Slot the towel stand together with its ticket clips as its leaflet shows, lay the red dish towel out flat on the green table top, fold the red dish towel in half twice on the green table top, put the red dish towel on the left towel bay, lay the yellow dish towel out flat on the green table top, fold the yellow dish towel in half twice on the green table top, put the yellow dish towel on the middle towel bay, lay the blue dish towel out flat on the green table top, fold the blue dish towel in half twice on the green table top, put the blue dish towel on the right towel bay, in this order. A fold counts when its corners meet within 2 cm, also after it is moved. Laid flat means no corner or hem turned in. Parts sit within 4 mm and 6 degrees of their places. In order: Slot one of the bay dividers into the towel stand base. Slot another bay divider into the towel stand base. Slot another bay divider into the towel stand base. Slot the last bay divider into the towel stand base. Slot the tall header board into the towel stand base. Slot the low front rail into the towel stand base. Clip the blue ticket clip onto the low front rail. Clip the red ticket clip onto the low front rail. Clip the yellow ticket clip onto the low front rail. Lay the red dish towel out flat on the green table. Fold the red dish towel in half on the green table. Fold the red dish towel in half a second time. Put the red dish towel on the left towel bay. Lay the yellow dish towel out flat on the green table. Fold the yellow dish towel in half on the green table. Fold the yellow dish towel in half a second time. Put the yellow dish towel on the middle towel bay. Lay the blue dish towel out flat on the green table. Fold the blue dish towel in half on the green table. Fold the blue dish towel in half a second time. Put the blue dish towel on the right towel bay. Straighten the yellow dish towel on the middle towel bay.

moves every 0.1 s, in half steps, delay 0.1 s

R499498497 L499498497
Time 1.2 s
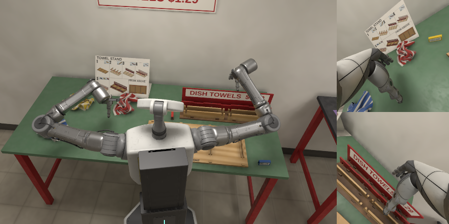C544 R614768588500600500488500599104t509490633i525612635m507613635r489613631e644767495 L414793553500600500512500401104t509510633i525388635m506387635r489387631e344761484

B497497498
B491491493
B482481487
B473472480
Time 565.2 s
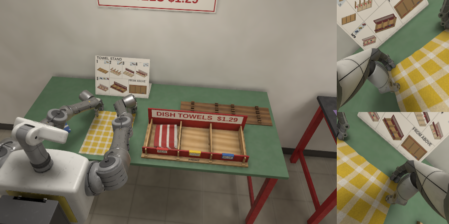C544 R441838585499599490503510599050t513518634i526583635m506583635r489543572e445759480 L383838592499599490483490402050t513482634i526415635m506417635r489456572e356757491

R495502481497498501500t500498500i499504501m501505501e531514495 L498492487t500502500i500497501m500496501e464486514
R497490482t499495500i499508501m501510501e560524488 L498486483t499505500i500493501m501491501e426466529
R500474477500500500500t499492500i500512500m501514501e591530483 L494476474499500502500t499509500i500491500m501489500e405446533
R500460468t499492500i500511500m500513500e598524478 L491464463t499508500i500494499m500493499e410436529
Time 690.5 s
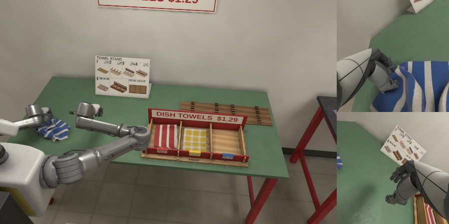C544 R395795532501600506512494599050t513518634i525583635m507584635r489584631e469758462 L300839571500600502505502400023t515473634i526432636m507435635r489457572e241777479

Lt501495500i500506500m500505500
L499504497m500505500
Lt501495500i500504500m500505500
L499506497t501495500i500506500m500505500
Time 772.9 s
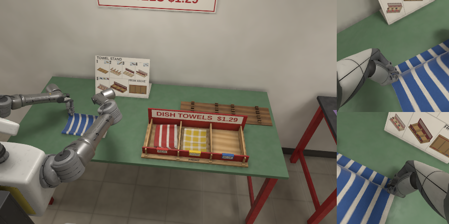C544 R398832576475591466510538592000t517540635i525552635m507553637r489552632e430742489 L337832582517591462490463408000t517460635i526447635m506448636r489448632e281745506

Rt494465500i502548502m500540501r500545500 L499496497t494537500i501455501m501457502r500453500
Rt494461499i502545499m499541499r501535499 Lt494537499i501453500m500461499r501463498
R499496497t496472497i498527496m499524497 L501496498i498474496
Rt498488498i498513496m499512497r500511498 Li498490497m500490497r500491498
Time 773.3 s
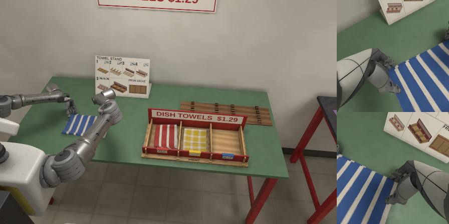C544 R398832576475591466511537592071t511508635i527595639m507594637r489594633e431742489 L337832582517591462490463408074t511494635i527403638m507404637r489404633e281745506

R499496497i498505498m500504499 L499498497
Rm500502500 L498498499
R499498497
R501496498 L499496497
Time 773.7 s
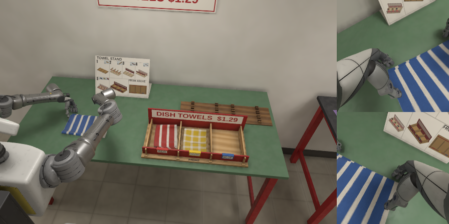C544 R398832576475591466511537592085t510500634i525602635m506602635r489602632e430742489 L338832583517591462489463408085t510500634i525399636m507398635r489398631e282745506

L499496497
R499496497 L501496498
hold
R499496497 L499498497
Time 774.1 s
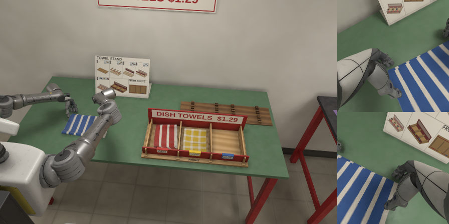C544 R398832577475591466511537592086t510500634i525602635m506602635r489602632e430742489 L338832583517591462490463408085t510500634i525399636m507398635r489398631e283746506

L499498497
R499496497 L499496497
L499496497
R499496497 L499496497
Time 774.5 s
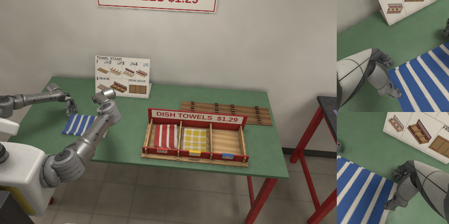C544 R398832577475591466511537592086t510500634i525602635m506602635r489602632e429743490 L338832584517591462490463408085t510500634i525399636m507398635r489398631e283746506

L499496497
R499496497 L501496498
L501498498
L499498497
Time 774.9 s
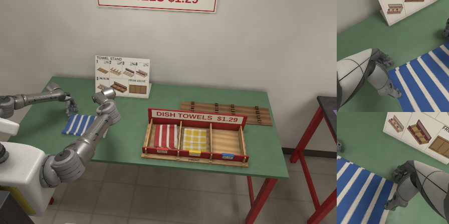C544 R398832578475591466511537592086t510500634i525602635m506602635r489602632e428743490 L338831584517591462490463408085t510500634i525399636m507398635r489398631e284746506

R502496497 L499496497
hold
R499496497 L499496497
L498496499
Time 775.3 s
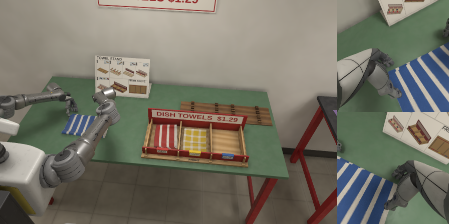C544 R399832578475591466511537592086t510500634i525602635m506602635r489602632e428743490 L338831584517591462490463408085t510500634i525399636m507398635r489398631e285746506

hold
hold
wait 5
R500496493 L500496493
hold
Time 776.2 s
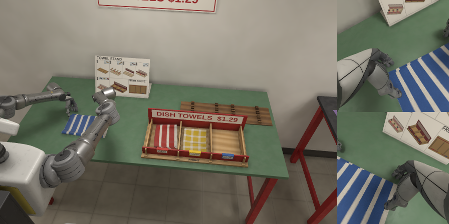C544 R398832579475591466511537592086t510500634i525602635m506602635r489602632e427744490 L338831585517591462490463408085t510500634i525399636m507398635r489398631e286746506

hold
hold
R498492492503500499500 L498494492502502501500
R496488491505498496500 L499490490505502503500
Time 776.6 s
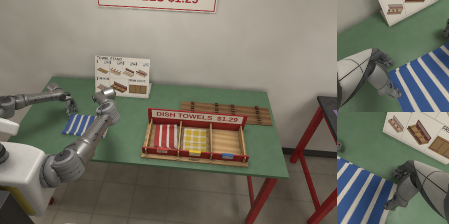C544 R398831578475591466511537592086t510500634i525602635m506602635r489602632e427743490 L338831585517591462489463408085t510500634i525399636m507398635r489398631e286746506

R496480491511496493500 L498484487511502504500e481482505
R493476484514494492500 L498482480513502505500e468472500
R490478481514488492500e524466495 L495482476515502506500e468474503
R489482480513480494500 L498486471516502504500e468476500
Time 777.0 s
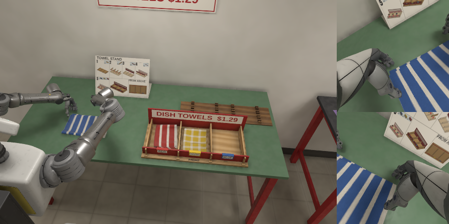C544 R398828577481594473509529595086t510500634i525602635m506602635r489602632e434737489 L337829582512594469489470405085t510500634i525399636m507398635r489398631e279741506

R486488480512474495500 L498492471514502503500
R485492482510472494500 L496496470511502504500
R485494482510470494500 L497498468510500506500
R485494482509468496500 L496496470510500506500
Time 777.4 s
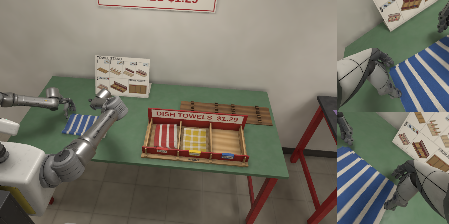C544 R395826574490597479491521597086t510500634i525602635m506602635r489602632e439732488 L337827577508597479489480403085t510500634i525399636m507398635r489398631e271736506

R486494480509468496500 L496496470511502504500
R486496480509468496500 L497498468511502504500
R486496480509468496500e502496501 L499498469509502505500e490498497
R486496480509468496500e503496499 L498496471509502505500e494498499
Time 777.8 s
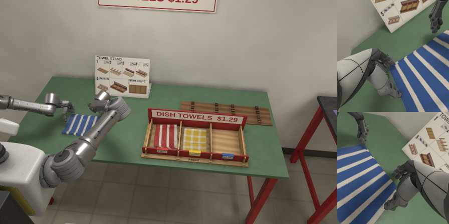C544 R392826570498599484468514594086t510500634i525602635m506602635r489602632e442731486 L336827571504599487489488401085t510500634i525399636m507398635r489398631e265736505

R488494481509468496500 L497496473510502506500e492502498
R485496482509468496500 L498498471511500504500e490508497
R486498485508468498500 L499500474510500503500
R487500483506468501500 L497502477506500501500
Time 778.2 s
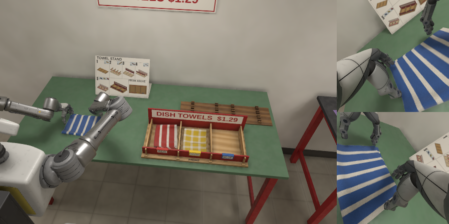C544 R390825568504600491447509584086t510500634i525602635m506602635r489602632e444729486 L336827566500600495489495401085t510500634i525399636m507398635r489398631e262736504

R489502487505468503500 L498504480504500500500
R491504488503468502500 L499504481504500500500
R489504487501468503500 L498504483504500500500
R490504485501466503500 L497504482
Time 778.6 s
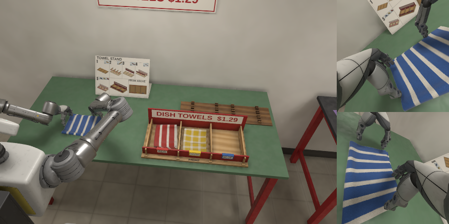C544 R387826566504600496428506569086t510500634i525602635m506602635r489602632e445731485 L336828563500600499489499401085t510500634i525399636m507398635r489398631e260738503

R489504487502466504500 L497504482503500499500
R489506487502466504500 L499504481505502499500
R490506490502466504500 L499504481
R490504490502466504500 L498504483503500499500
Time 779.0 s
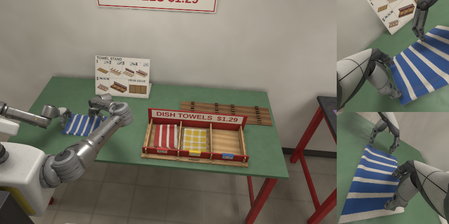C544 R385827564502600498415503552086t510500634i525602635m506602635r489602632e446738484 L335829560500600502488502401085t510500634i525399636m507398635r489398631e257740502

R491504488502468504500 L498504483503500499500
R493504489502468504500e473530507 L499504481504500500500
R492504491502470504500 L498504483504500500500
R491502492501472503500 L497504485503500499500
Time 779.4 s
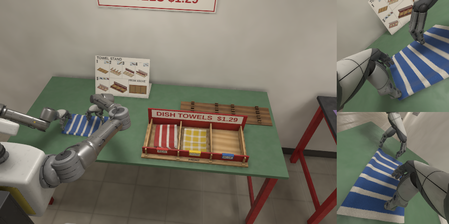C544 R383829562499600500404499527086t510500634i525602635m506602635r489602632e443746484 L335830556500600505488505401085t510500634i525399636m507398635r489398631e256742501

R493504492502480501500 L498502487503500499500
R497502494502488501500
R500498496500494500500 L500500496
Le505494503
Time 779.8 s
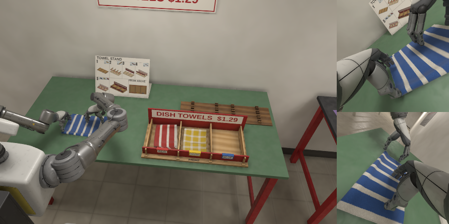C544 R382830561498600500401498513086t510500634i525602635m506602635r489602632e440749484 L335831554501600507488507401085t510500634i525399636m507398635r489398631e255743500

hold
hold
R499496497
hold
R498498499 L500498500
